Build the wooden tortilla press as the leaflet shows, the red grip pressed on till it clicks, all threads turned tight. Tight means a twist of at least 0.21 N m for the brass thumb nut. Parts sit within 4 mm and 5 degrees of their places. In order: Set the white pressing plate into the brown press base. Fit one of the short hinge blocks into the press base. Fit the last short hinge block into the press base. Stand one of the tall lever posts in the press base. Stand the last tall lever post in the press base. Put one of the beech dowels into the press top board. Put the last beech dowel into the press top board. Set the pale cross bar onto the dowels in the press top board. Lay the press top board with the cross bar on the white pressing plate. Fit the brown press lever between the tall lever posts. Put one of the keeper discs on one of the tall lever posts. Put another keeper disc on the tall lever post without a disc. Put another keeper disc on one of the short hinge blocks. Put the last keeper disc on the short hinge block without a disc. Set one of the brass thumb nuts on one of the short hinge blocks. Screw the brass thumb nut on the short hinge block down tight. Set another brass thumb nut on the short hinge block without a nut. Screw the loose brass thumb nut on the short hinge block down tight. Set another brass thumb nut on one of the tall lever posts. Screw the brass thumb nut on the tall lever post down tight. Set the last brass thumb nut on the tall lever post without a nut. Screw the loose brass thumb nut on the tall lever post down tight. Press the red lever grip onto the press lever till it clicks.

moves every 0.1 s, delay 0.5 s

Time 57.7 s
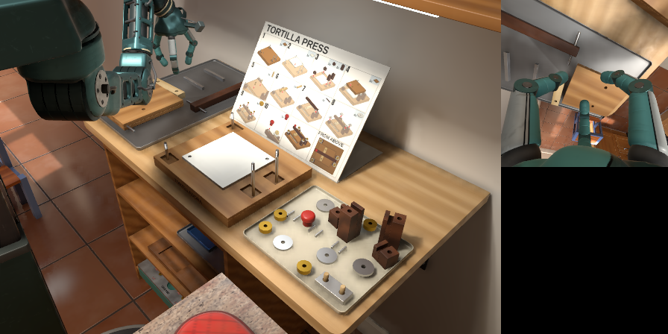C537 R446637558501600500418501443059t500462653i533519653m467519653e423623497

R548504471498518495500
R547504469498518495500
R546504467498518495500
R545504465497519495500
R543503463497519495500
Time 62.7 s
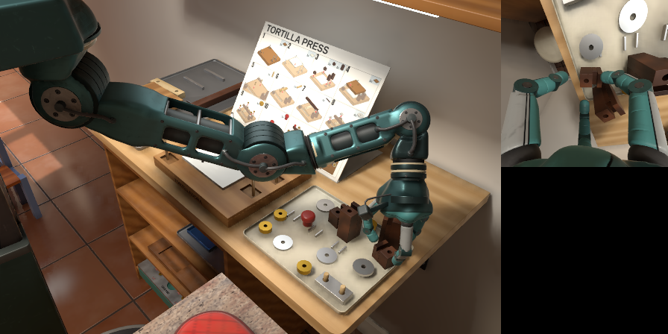C537 R566663407500600499505501600059t500462653i533519653m467519653e499618421

hold
hold
R493500498
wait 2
R495499498
hold
R495501499
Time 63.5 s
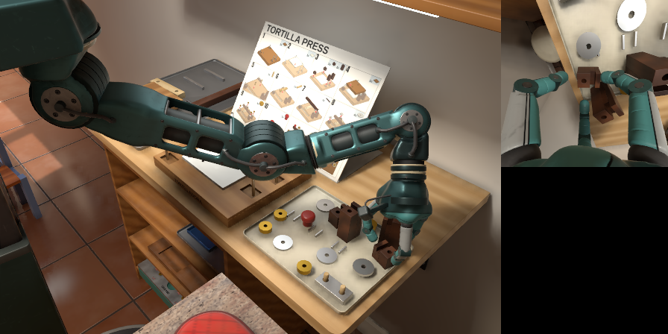C537 R566664407499600500505500600059t500462653i533519653m467519653e499618421

R495508503501500499500
R495515507501501499500
R495518506
R495515502
R494509499
R494503498
hold
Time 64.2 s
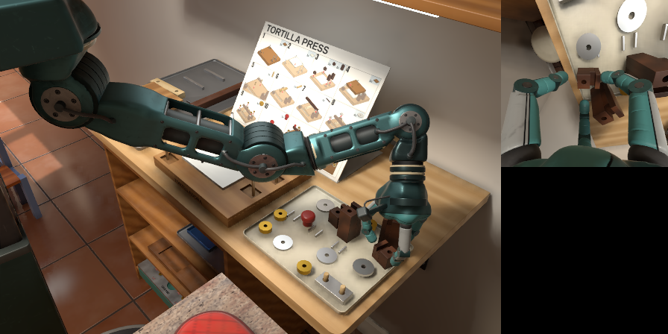C537 R566665408499600500505500600059t500462653i533519653m467519653e499619421

hold
Rt500504500i497498500m503498500
Rt500509500i492496500m508496500
Rt500513500i489494500m511494500
Rt500513500i489494500m511494500
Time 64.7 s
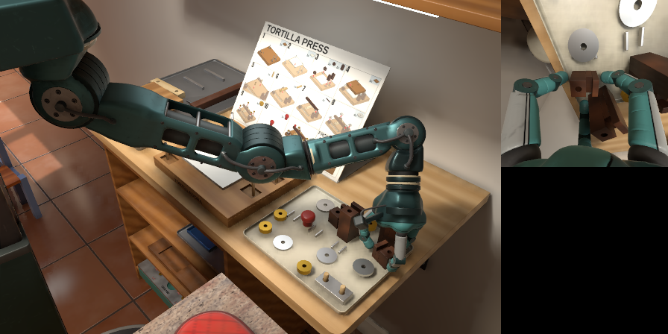C537 R566671410500600501506499600059t500462653i533519653m467519653e498620422

Rt500500499i500500499m511494500
Rm511494499
Rt500508497i492495497m503498498
Rt500516496i485491495m507496495
Rt500521494i478487492m512493492
Rt500521492i475485489m514492491
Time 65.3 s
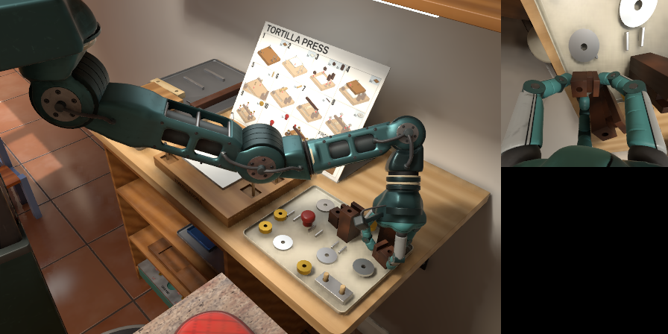C537 R566671409500600501506499600042t500470654i528516654m478513653e498620422

Ri474485489m512493493
Rt500515495i481489493m506497497
hold
hold
R494497499i480488492m506497497
